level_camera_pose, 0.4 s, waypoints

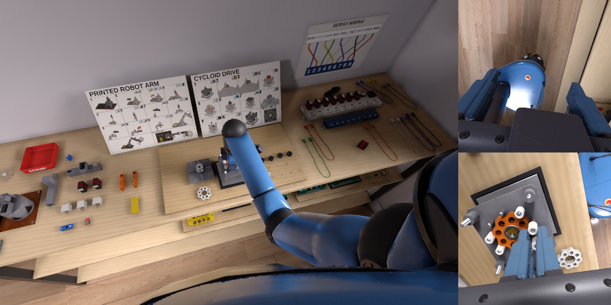R 17 777 443, 0 100 0, 9 0 -100, 11. L -548 745 -140, -1 100 0, -18 0 98, 94. Base. Head -15 57. Camera 1758, 0 84 55, 100 0 0
R504694361500600500509500400011 L363686215499600500482500598094 B500500500 E500500

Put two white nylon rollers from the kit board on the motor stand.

R504697361500600500508500400000
